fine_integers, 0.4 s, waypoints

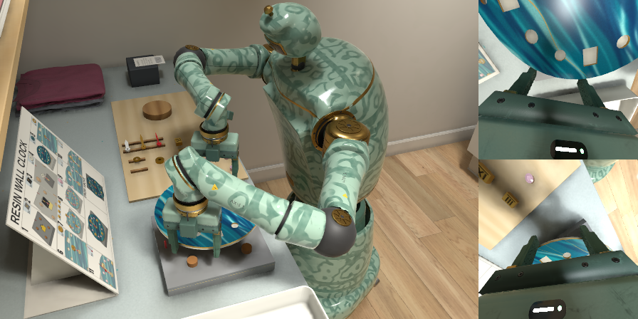R 440 133 93, -3 -1 -100, -91 42 2, 81. L 552 364 95, -1 3 -100, -90 44 2, 80. Base. Camera 665 1005 820, -25 -76 -60, -95 31 1
44036,13318,9282,16714,-26283,-137,8084,55164,36378,9523,-16582,26594,392,7997,0,0,0

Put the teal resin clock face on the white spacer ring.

44185,13804,9456,17001,-26331,-235,8000,54992,35666,9636,-16847,26624,223,7947,8,972,1
